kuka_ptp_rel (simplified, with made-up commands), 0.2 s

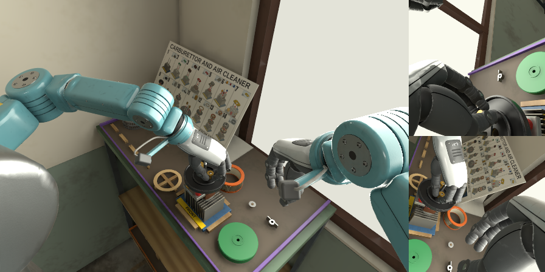R joints 142 63 -94 109 111 -76 9, 478 -239 265, 0 0 -100, 76 65 0, 22, tips 15 28 125, 24 65 125, 7 66 126. L joints 116 15 -85 97 81 -61 14, 523 -74 164, 24 4 -97, -34 94 -5, 3, tips 26 -40 122, 23 -59 124, 6 -58 124. Torso joints 197. Base. Camera 160 -263 620, 67 38 -64, 52 -85 4

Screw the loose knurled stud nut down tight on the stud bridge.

R: PTP_REL {A1 0.01, A2 -0.11, A3 0.00, A4 -0.06, A5 0.00, A6 -0.01, A7 0.04}
R: GRIP(22.7)
L: PTP_REL {A1 1.92, A2 -4.36, A3 -0.77, A4 1.78, A5 -10.28, A6 -11.19, A7 25.08}
L: GRIP(5.6)
L: SET_thumb({thumb_x 0.5, thumb_y 1.4, thumb_z 0.1})
L: SET_index({index_x 0.1, index_y -1.2, index_z 0.0})
L: SET_middle({middle_x 0.1, middle_y -1.1, middle_z 0.1})
